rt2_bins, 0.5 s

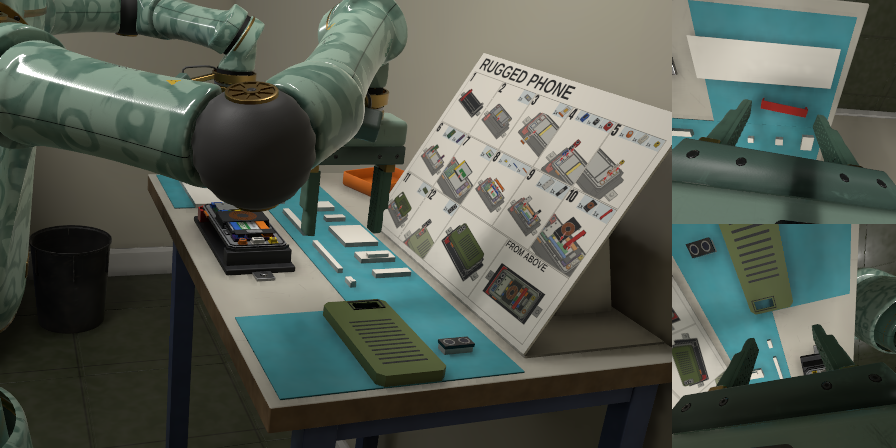R 495 -250 104, 0 1 -100, -100 -2 0, 69. L 475 212 37, 0 0 -100, 13 99 0, 79. Base. Camera 167 -1055 403, 35 88 -33, 94 -34 10

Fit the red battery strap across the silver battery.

0 148 58 132 128 128 128 95 128 128 128 128 128 128 72 128 128 128
